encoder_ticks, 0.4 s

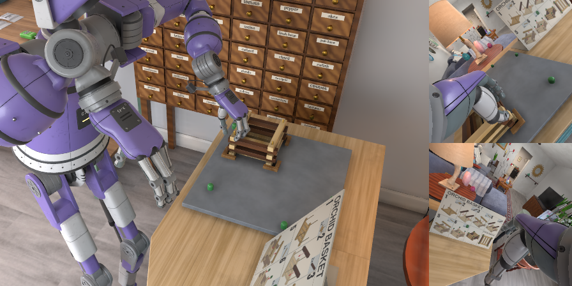R joints 111 51 -60 103 -106 100 -134, 491 -219 434, 0 0 -100, 100 0 0, 96, tips 15 -12 123, 21 106 124, 4 106 125, -13 107 122. L joints 94 99 -111 141 30 -49 66, 316 318 114, 2 1 -100, -100 -1 -2, 29, tips 15 -24 125, 24 -68 125, 6 -69 125, -10 -41 65. Torso joints 515. Base. Camera 882 -581 927, -45 64 -63, 81 59 3
3308,2627,1370,3219,838,3188,520,96,15,-12,123,21,106,124,4,106,125,-13,107,122,3119,3173,787,3657,2389,1487,2795,29,15,-24,125,24,-68,125,6,-69,125,-10,-41,65,515,0,0,2048

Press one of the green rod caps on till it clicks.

3308,2627,1370,3219,839,3188,520,96,15,-12,123,21,106,124,4,106,125,-13,107,122,3088,2960,768,3639,2330,1471,2824,29,15,-24,125,24,-68,125,6,-69,125,-10,-41,66,515,0,0,2048
